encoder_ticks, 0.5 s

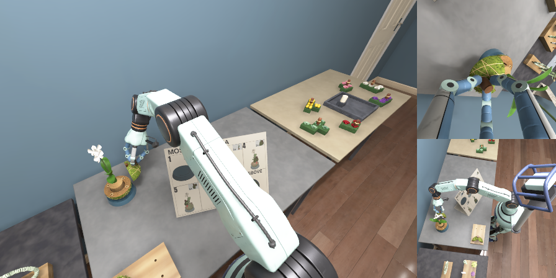R joints 6 57 55 28 73 -101, 637 46 150, -8 44 -89, 11 89 43, 18, tips 0 -18 147, 14 7 147, -15 8 148. Torso joints 307. Base. Camera 31 155 765, 54 -49 -68, -67 -74 0
2111,2691,2676,2361,2873,901,18,0,-18,147,14,7,147,-15,8,148,307,0,0,2048

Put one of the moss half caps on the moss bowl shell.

2059,2665,2739,2372,2822,919,4,0,-14,145,11,5,146,-11,6,146,307,0,0,2048
